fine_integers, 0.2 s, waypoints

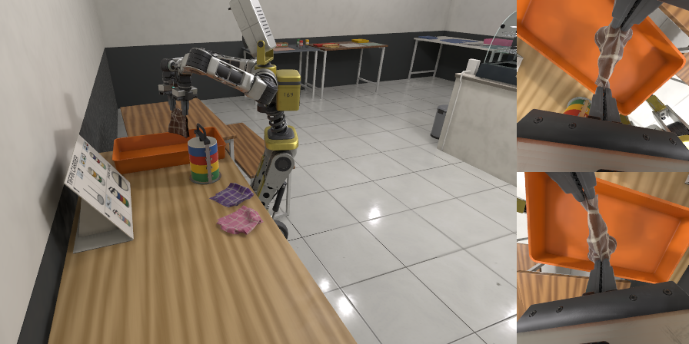R 512 -34 248, 0 9 -100, 70 71 7, 2. L 435 44 249, 11 -3 -99, -70 -71 -5, 3. Base. Camera 85 1609 760, 0 -88 -48, -100 1 0
51197,-3352,24809,-11755,-28759,-1386,185,43459,4434,24903,-28876,11931,-1744,295,0,0,0

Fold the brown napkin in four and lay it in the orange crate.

53517,-3099,24605,-12732,-28683,-2046,324,46272,5136,24678,-28080,12658,-2225,0,0,-4,-2
